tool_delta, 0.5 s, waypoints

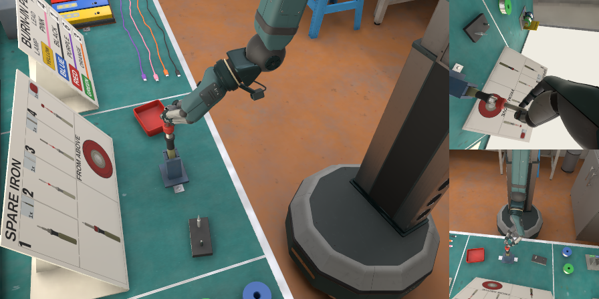R -106 621 625, -75 56 34, -41 0 -91, 0, tips 15 36 124, 16 58 125, 6 44 67. Camera 840, 2 76 65, 100 -2 0

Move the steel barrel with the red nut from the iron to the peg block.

R435502453500500500500t500503499i500497499m500500500
